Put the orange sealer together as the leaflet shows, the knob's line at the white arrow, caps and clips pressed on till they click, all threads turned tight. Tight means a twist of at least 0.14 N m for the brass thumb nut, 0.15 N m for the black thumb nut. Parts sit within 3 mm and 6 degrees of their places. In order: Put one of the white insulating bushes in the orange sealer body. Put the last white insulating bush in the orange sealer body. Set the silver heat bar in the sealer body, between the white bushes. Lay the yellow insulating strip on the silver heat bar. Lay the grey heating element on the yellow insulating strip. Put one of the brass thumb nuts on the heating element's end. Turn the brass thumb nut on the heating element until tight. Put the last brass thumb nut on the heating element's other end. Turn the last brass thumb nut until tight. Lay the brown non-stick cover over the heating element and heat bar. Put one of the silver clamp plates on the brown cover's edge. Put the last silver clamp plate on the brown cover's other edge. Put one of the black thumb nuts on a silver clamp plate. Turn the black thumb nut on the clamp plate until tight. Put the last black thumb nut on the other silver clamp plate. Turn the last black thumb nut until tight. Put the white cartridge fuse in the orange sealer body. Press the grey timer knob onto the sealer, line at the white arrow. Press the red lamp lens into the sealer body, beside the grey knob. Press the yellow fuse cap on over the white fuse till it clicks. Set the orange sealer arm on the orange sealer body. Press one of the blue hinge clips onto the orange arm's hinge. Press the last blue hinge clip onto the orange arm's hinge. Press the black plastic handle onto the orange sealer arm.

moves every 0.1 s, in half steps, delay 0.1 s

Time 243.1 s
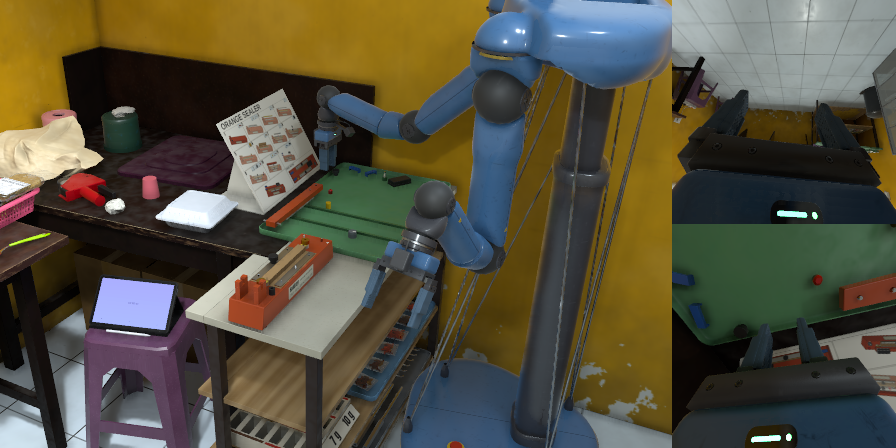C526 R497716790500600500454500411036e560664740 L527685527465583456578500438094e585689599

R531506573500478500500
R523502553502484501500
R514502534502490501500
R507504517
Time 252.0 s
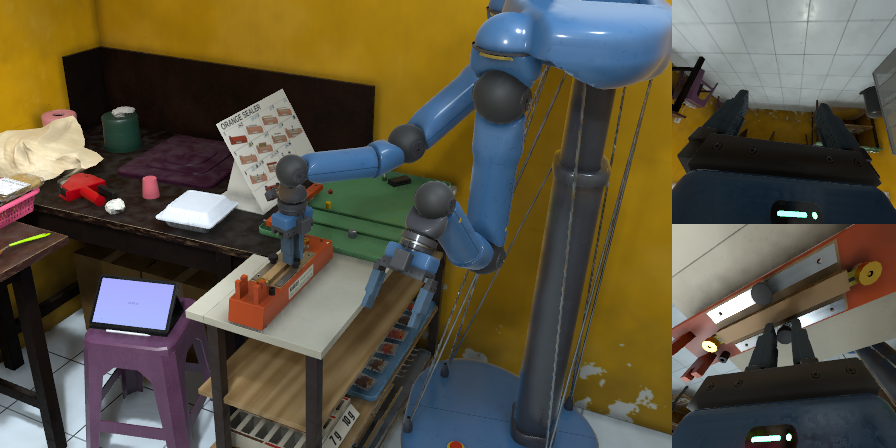C526 R477711624500600500564500577023e546649664 L527685526465583456578500438094e585689599

hold
R501500503500526500500
R504500506500556500500
R506500506500582500500
R509500505500602500500
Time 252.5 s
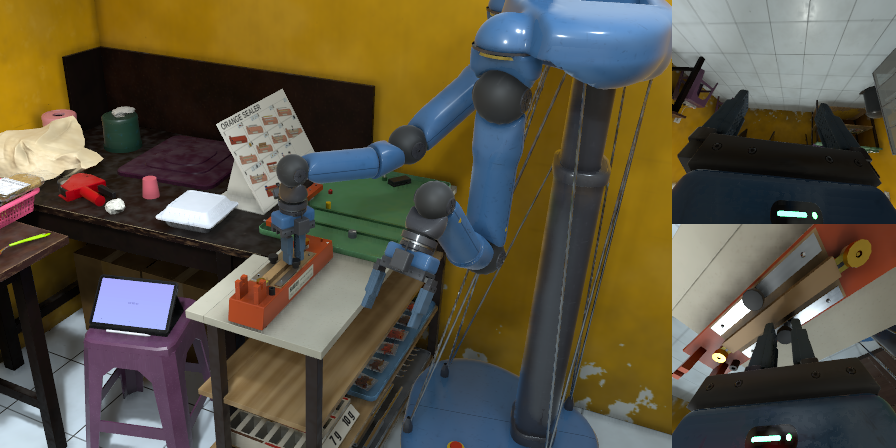C526 R477711625500600500583500555023e546650665 L527685526465583456578500438094e585689599

R510500503500612500500
R510500501500612500500
R510500501500612500500
R509500499500614500500
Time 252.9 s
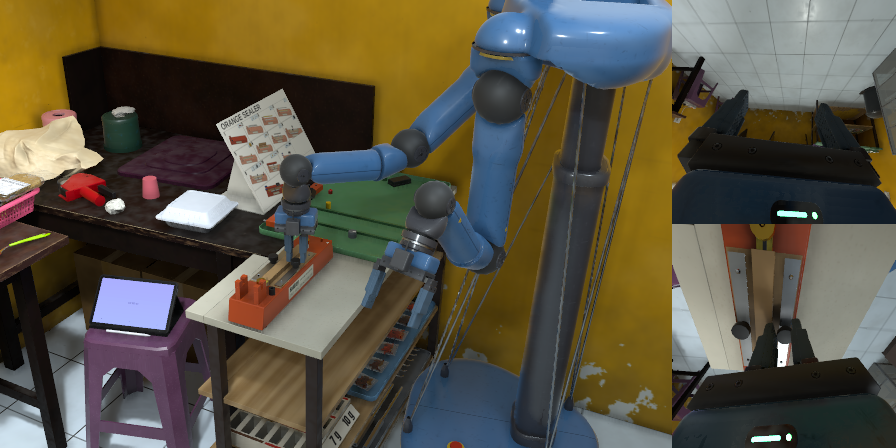C526 R479711625500600500597500474023e548652665 L527685526465583456578500438094e585689599

R508500496500614500500
R508500494500612500500
R506500494500612500500
R504500493500612500500
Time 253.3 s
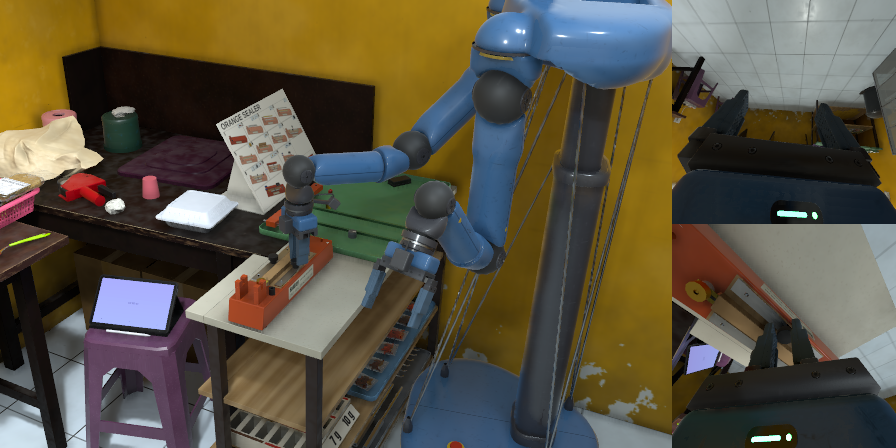C526 R481711624500600500543500410023e549654665 L527685526465583456578500438094e585689599

R502502492500612500500
R501502492500614500500
R498502493500614500500
R496502494500612500500
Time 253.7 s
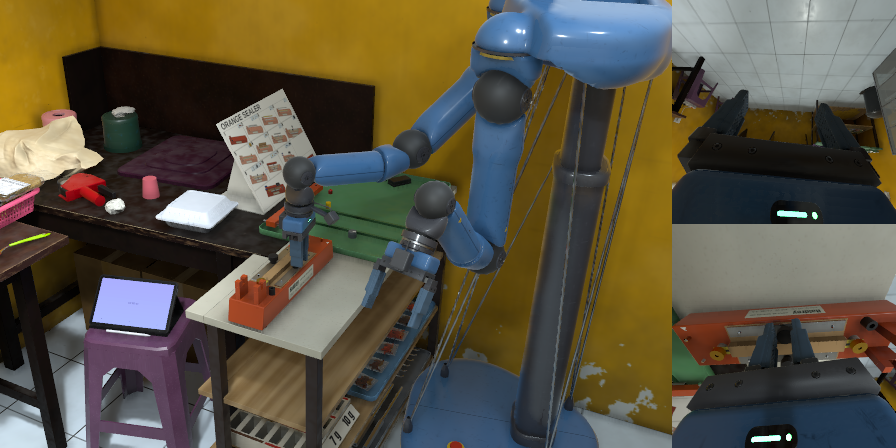C526 R481711622500600500458500409023e549652664 L527685526465583456578500438094e585689599

R496502494500612500500
R493502496498614499500
R492502498498614499500
R492502499500612500500
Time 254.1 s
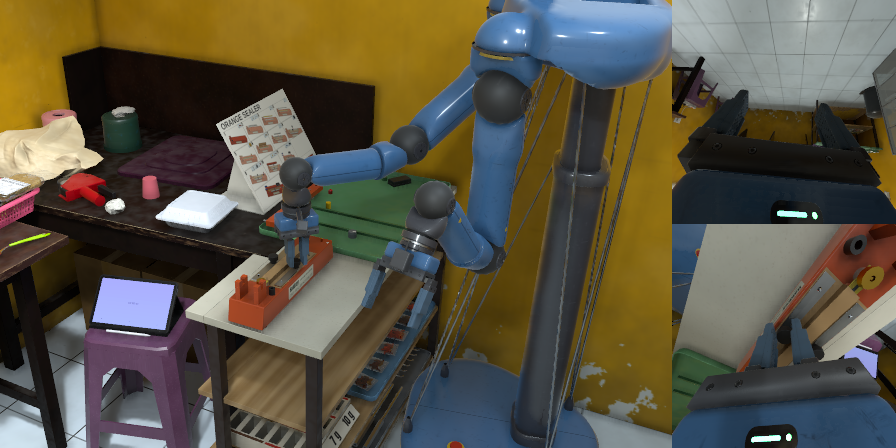C526 R479711620501600500404501473023e547649662 L527685526465583456578500438094e585689599

R491502501500612500500
R492502504500610500500
R494502504500592500500
R496502505500568500500
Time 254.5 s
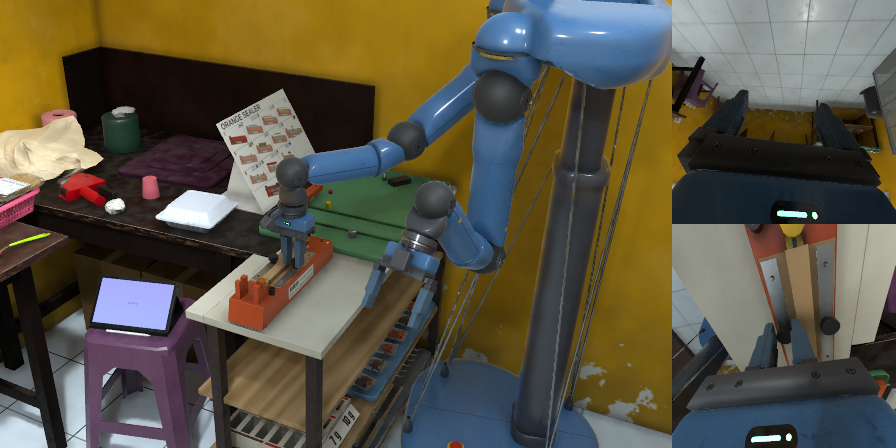C526 R477711621501600500415501553023e545646662 L527685527465583456578500438094e585689599

R499502504500536500500
hold
R500502500500502500500
hold
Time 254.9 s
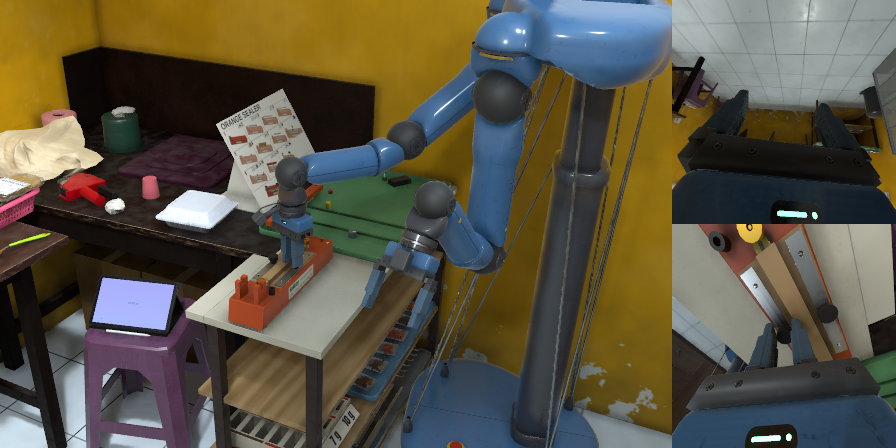C526 R477711621500600500430500571023e545646662 L527685526465583456578500438094e585689599

hold
R502502501500498500510
R502502501500498500508
hold
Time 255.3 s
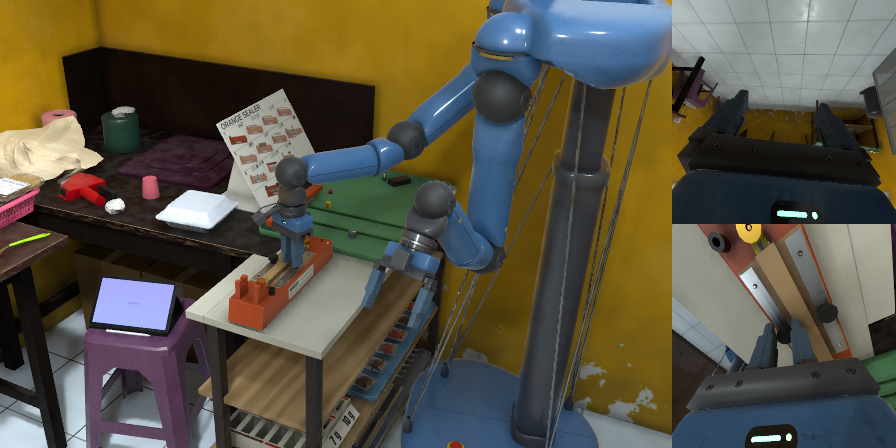C526 R477711621500600500430500571023e545646662 L527685526465583456578500438094e585689599

hold
R500498500500496500500
R501498498500474500500
R503498497500448500500
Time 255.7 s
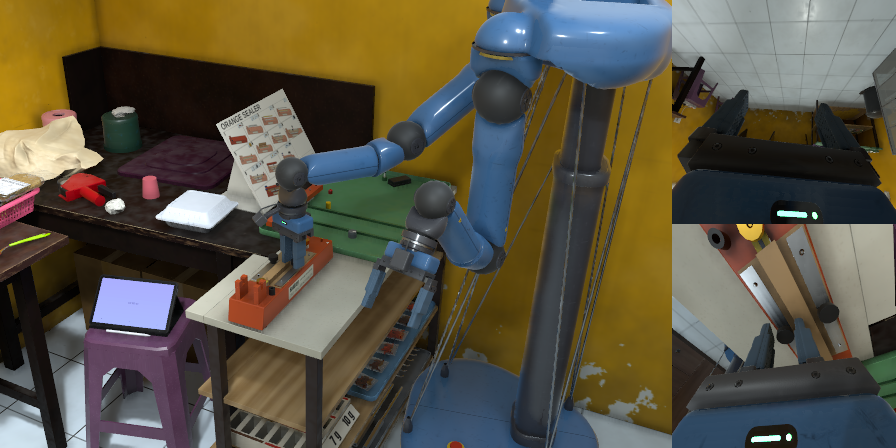C526 R477711621501600500427501569031e545646662 L527685527465583456578500438094e585689599

R507498498500420500500
R508498501500400500500
R508500501500392500500
R508500501500392500500
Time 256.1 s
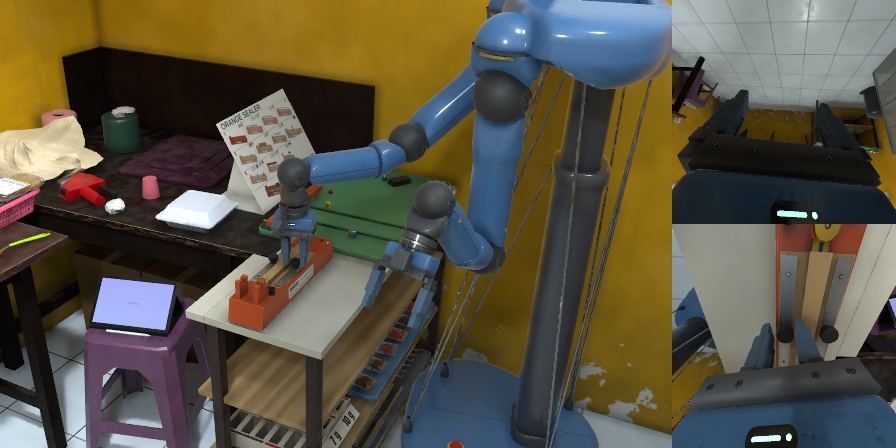C526 R479711621501600500401501511031e546648662 L527685526465583456578500438094e585689599

R507500504500392500500
R504498506500390500500
R504500506500390500500
R503500505500392500500
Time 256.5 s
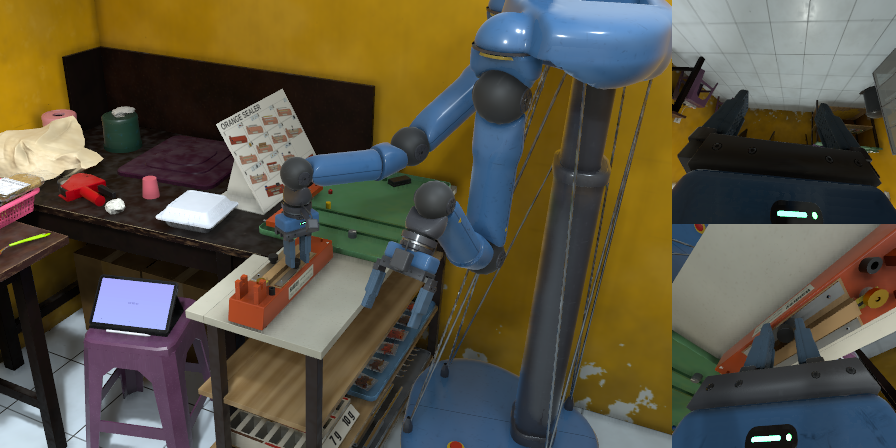C526 R480711621500600500426500433031e548650663 L527685526465583456578500438094e585689599

R502500507500392500500
R500498506500390500500
R500500506500390500500
R498498506500392500500
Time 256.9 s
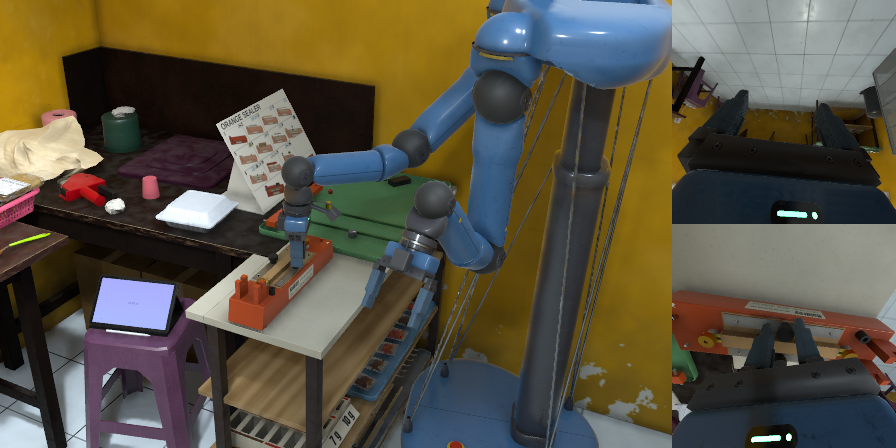C526 R480711623500600500501500400031e549652664 L527685527465583456578500438094e585689599

R497498503502392501500
R496498501502392501500
R497500501500390500500
R497500501500390500500
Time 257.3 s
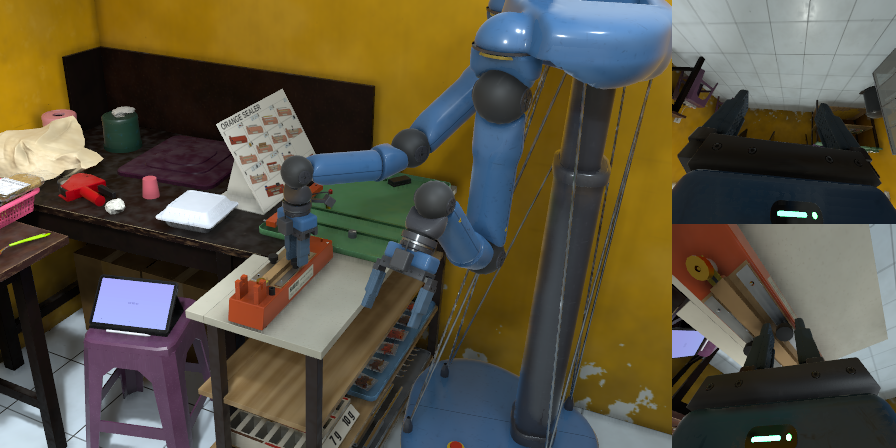C526 R479711623499600500575500433031e548652664 L527685527465583456578500438094e585689599

R497500501500392500500
R496498499500392500500
R498500499500390500500
R499500497500390500500
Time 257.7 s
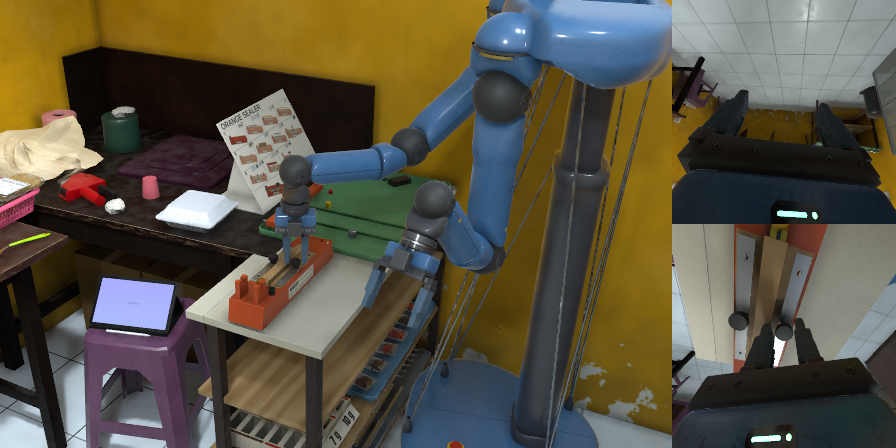C526 R479711623500600500599500511031e548651664 L527685527465583456578500438094e585689599

R499498497502392501500
R499498497500392500500
R501500498500390500500
R503498499500394500500
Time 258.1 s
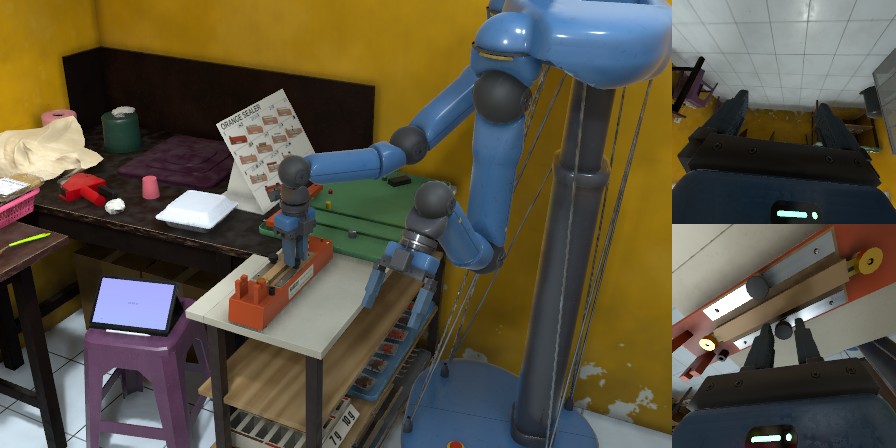C526 R478711623500600500558500581031e547650664 L527685526465583456578500438094e585689599

R503498499500412500500
R500500500500436500469
R500500500500464500500
hold
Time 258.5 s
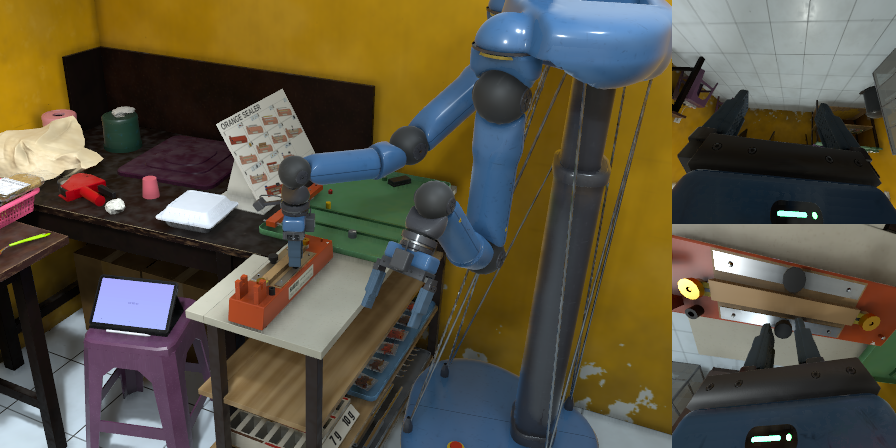C526 R479711623500600500502500600031e547650664 L527685527465583456578500438094e585689599

hold
hold
hold
R502500501500504500500
R502500501500526500500
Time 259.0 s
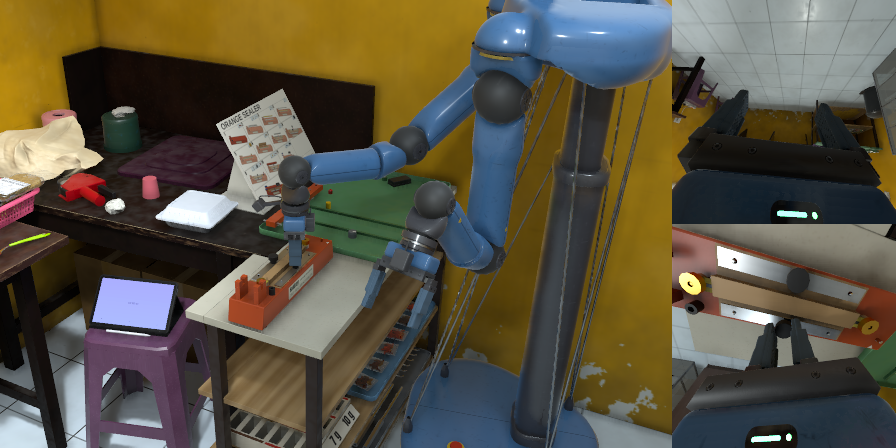C526 R479711623500600500500500600022e547650664 L527685526465583456578500438094e585689599

R502500501500552500500
R502500501500580500500
R501500503500600500500
R501500503500606500500
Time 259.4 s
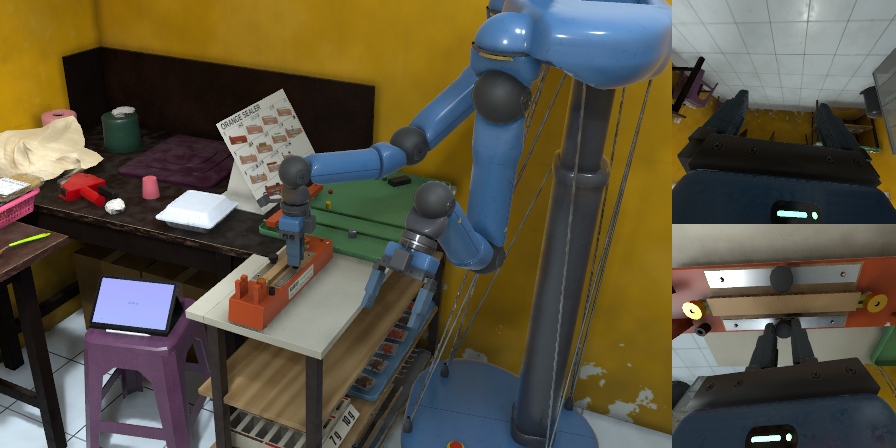C526 R479711623500600500538500593022e547650664 L527685526465583456578500438094e585689599

R501500503500608500500
R501500503500610500500
R501500503500610500500
R501500503500610500500
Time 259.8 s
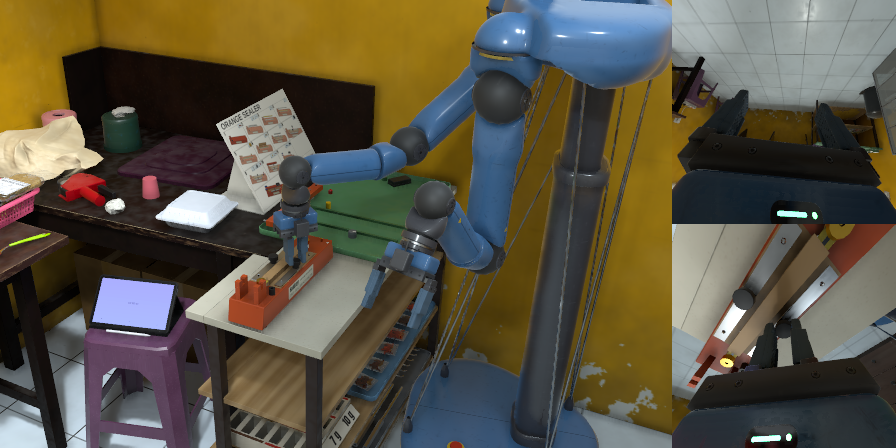C526 R479711623500600500594500535022e547650664 L527685526465583456578500438094e585689599

R501500503500610500500
R501500503500608500500
R501500503500608500500
R501500503500610500500
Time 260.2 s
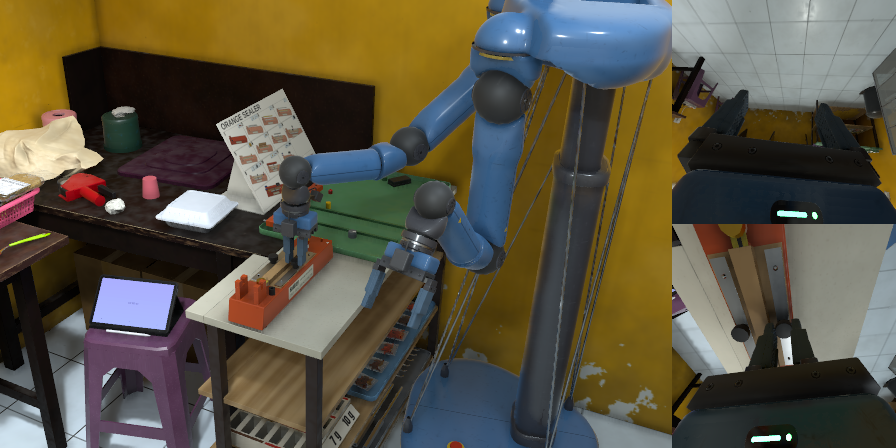C526 R479711623500600500589500454022e548651664 L527685526465583456578500438094e585689599

R501500503500610500500
R501500503501608498500
R501500503501608498500
R501500503500610500500
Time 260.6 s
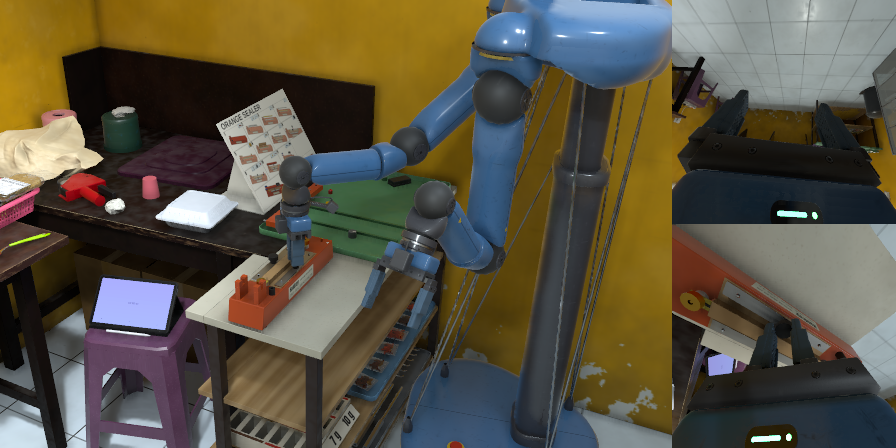C526 R479711623500600500525500403022e547650664 L527685526465583456578500438094e585689599

R501500503500610500500
R501500503500608500500
R502500501500608500500
R502500501500610500500
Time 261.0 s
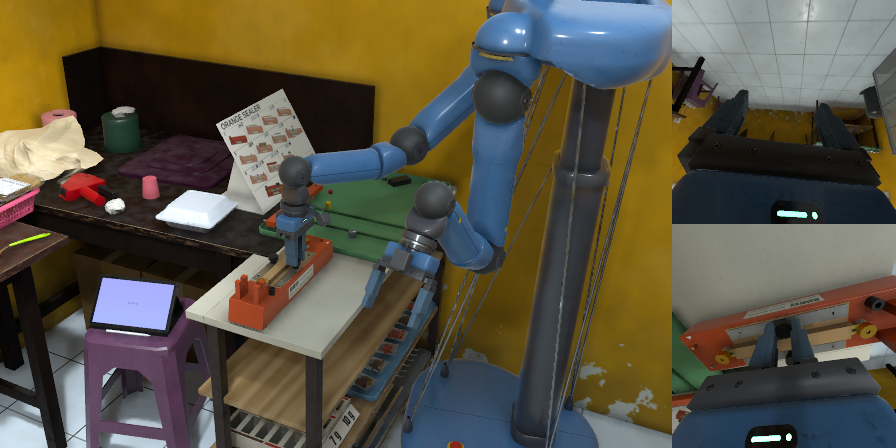C526 R479711623500600500444500417022e547650664 L527685526465583456578500438094e585689599

R502500501500610500500
R502500501500608500500
R502500501500610500500
R501500503500610500500
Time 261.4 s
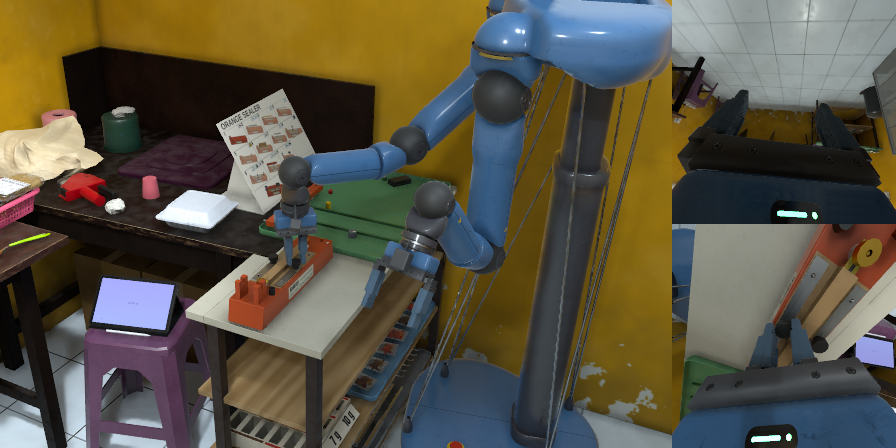C526 R479711623500600500401500486022e547650664 L527685527465583456578500438094e585689599

R501500503500606500500
R502500501500588500500
R502500501500564500500
R502500501500536500500
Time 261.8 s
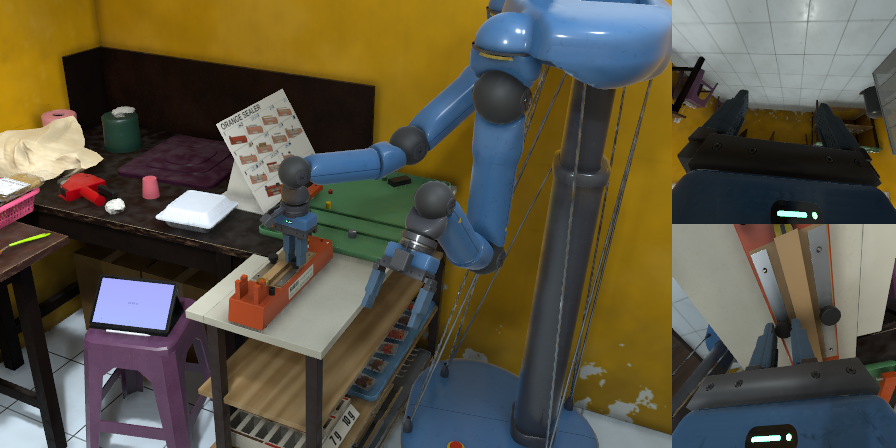C526 R479711623500600500419500559022e547650664 L527685526465583456578500438094e585689599

hold
hold
R502500501500500500510
R502500501500500500509
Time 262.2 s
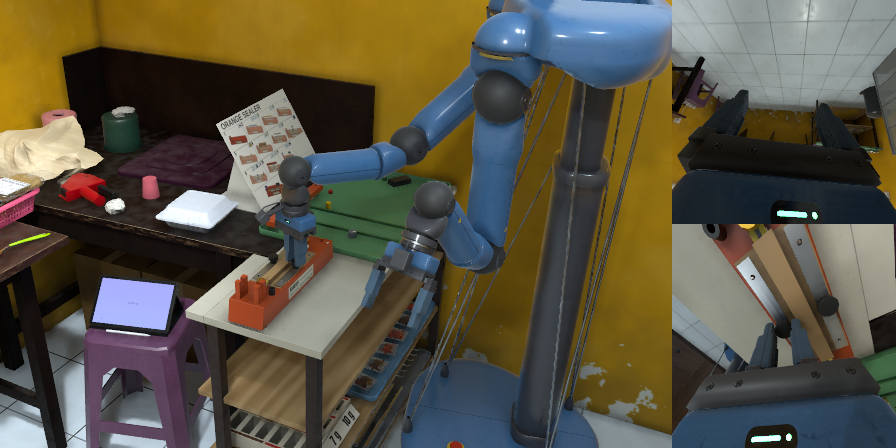C526 R479711623500600500430500571022e547650664 L527685526465583456578500438094e585689599

hold
hold
R500500500500494500500
R498500499500474500500
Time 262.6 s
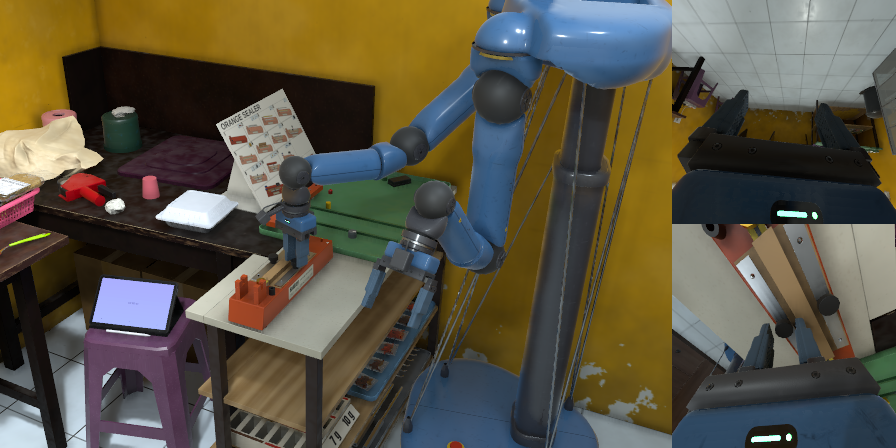C526 R479711623500600500430500571032e547650664 L527685527465583456578500438094e585689599

R498498499500448500500
R499498502500420500500
R501498503500400500500
R502500501500394500500
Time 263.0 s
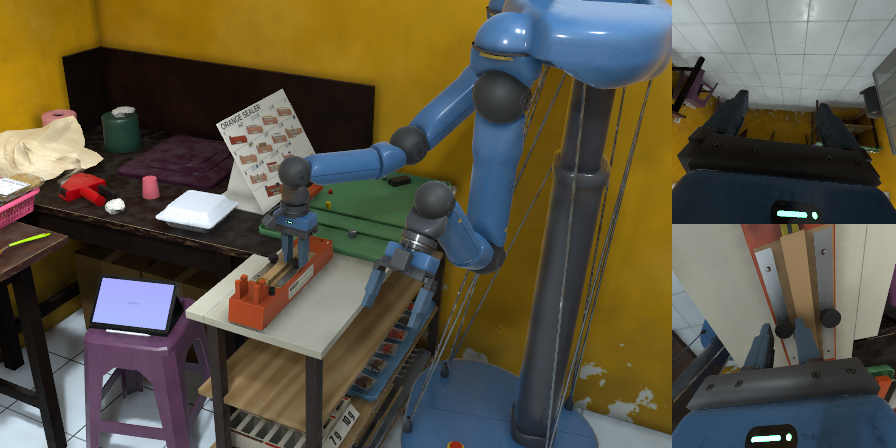C526 R479711623500600500408500540031e547650664 L527685526465583456578500438094e585689599

R500500500500392500500
R500500500500390500500
R500498500500390500500
R500500500500392500500
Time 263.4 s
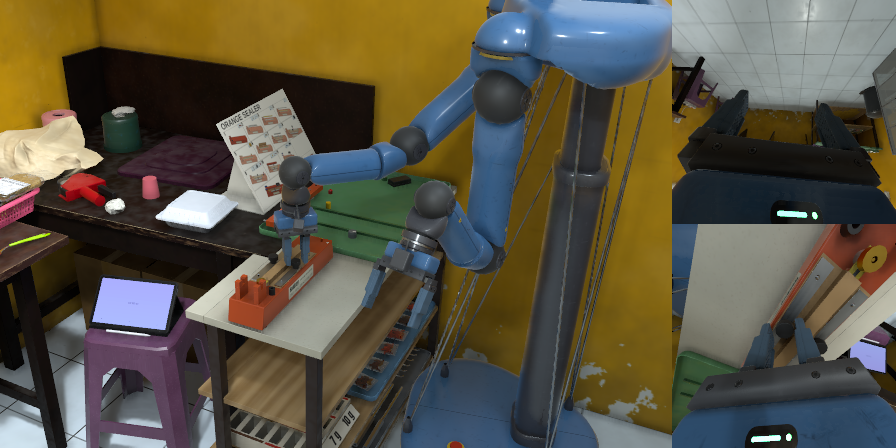C526 R479711623500600500409500459031e547650664 L527685527465583456578500438094e585689599

R500500500500392500500
R500500500500390500500
R500498500500390500500
R500498500500392500500
